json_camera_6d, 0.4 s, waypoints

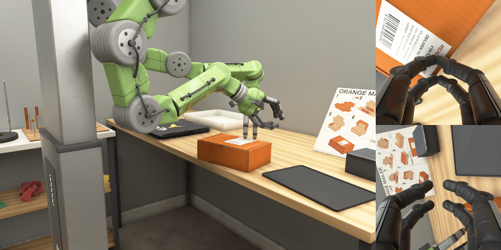R 292 -17 1036, 80 52 32, -55 83 3, 14, tips 18 -15 146, 18 15 146, -18 14 146, -18 -15 146. L 248 41 1232, -5 100 -1, 21 2 98, 0, tips 18 2 145, 18 -8 147, -18 -6 146, -18 4 146. Base. Camera 1211, -1 -98 -21
{"right": {"position": [0.292, -0.017, 1.036], "rotation": [0.247, 0.198, -0.949, -0.554, 0.832, 0.030], "gripper": 0.014, "thumb": [0.018, -0.015, 0.146], "index": [0.018, 0.015, 0.146], "middle": [-0.018, 0.014, 0.146], "ring": [-0.018, -0.015, 0.146]}, "left": {"position": [0.248, 0.041, 1.232], "rotation": [-0.976, -0.045, 0.214, 0.214, 0.017, 0.977], "gripper": 0.000, "thumb": [0.018, 0.002, 0.145], "index": [0.018, -0.008, 0.147], "middle": [-0.018, -0.006, 0.146], "ring": [-0.018, 0.004, 0.146]}, "base": [0.000, 0.000, 0.000]}

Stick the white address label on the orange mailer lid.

{"right": {"position": [0.293, -0.017, 1.036], "rotation": [0.247, 0.198, -0.949, -0.555, 0.832, 0.029], "gripper": 0.014, "thumb": [0.018, -0.014, 0.146], "index": [0.018, 0.015, 0.147], "middle": [-0.018, 0.014, 0.146], "ring": [-0.018, -0.015, 0.146]}, "left": {"position": [0.224, 0.032, 1.197], "rotation": [-0.993, -0.028, 0.118, 0.117, 0.015, 0.993], "gripper": 0.000, "thumb": [0.018, -0.010, 0.139], "index": [0.018, 0.018, 0.133], "middle": [-0.018, 0.018, 0.134], "ring": [-0.018, -0.018, 0.134]}, "base": [0.000, 0.000, 0.000]}
